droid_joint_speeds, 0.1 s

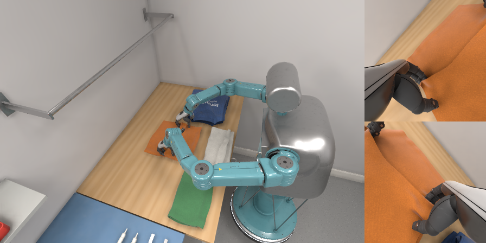R joints 92 27 -81 80 59 -75 50, 638 -127 805, -21 -2 -98, 97 8 -21, 44, tips 15 17 124, 21 76 125, 4 76 125. L joints 98 23 -90 72 67 -68 49, 659 116 806, -21 2 -98, -97 9 21, 46, tips 15 -16 124, 22 -77 125, 4 -77 124. Torso joints 177. Base. Camera 309 720 1730, 27 -67 -69, -95 -32 -6

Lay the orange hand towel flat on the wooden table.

[-0.02, 0.03, 0.00, 0.07, -0.14, 0.11, 0.07, 0.53, -0.002, 0.011, -0.001, 0.007, -0.010, -0.003, 0.000, 0.000, 0.000, -0.01, 0.02, -0.01, 0.05, -0.16, 0.10, 0.09, 0.47, 0.000, 0.000, 0.000, -0.001, 0.019, 0.010, 0.000, 0.024, 0.007, 0.000, 0.000, 0.000, 0.00]
